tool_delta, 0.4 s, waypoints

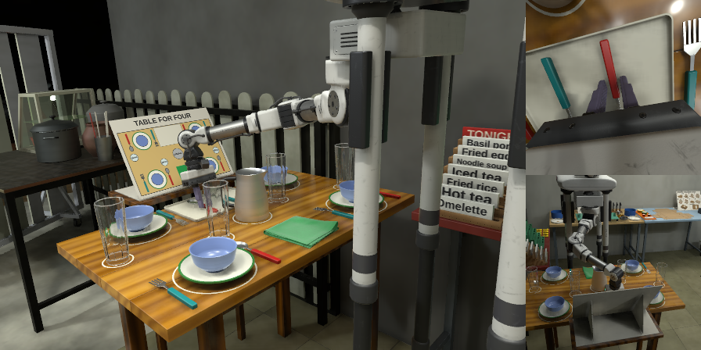R -221 455 1327, 17 97 -17, -71 0 -71, 25. Base. Camera 1216, -1 27 96, 100 5 0

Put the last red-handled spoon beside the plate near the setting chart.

R500500500500500500475 B500500500
